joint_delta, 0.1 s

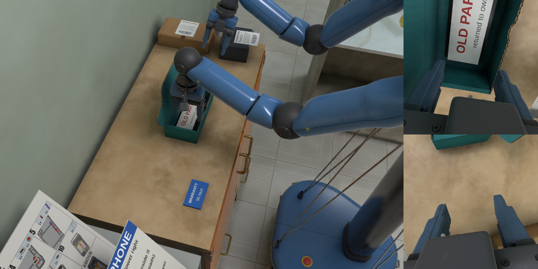R joints 9 28 91 21 -109 -90, 617 -219 136, 19 32 -93, 98 -3 19, 60. L joints -16 38 69 0 -105 -75, 629 59 92, 2 0 -100, -100 1 -2, 68. Torso joints 761. Base. Camera 379 818 1040, 16 -58 -80, -96 -27 1

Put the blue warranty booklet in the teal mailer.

L548467558500478453500 B500500500
